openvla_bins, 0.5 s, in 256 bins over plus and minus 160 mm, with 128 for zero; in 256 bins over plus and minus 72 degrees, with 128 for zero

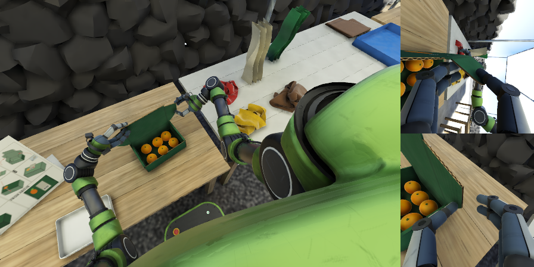R -126 -145 905, -86 9 51, 8 -95 29, 35, tips 0 -26 146, 12 25 146, -12 25 147. L -326 -20 714, 57 -58 58, 22 -57 -79, 28, tips 0 25 147, 12 -22 148, -12 -18 147. Base. Head -29 60. Camera 1669, 0 -49 -87

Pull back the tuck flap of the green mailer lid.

128 128 128 128 128 128 70 128 128 128 128 128 128 128 128 128 126 147 158 166 68 175 2 128 119 124 128 135 125 128 137 125 128 128 128 128 128
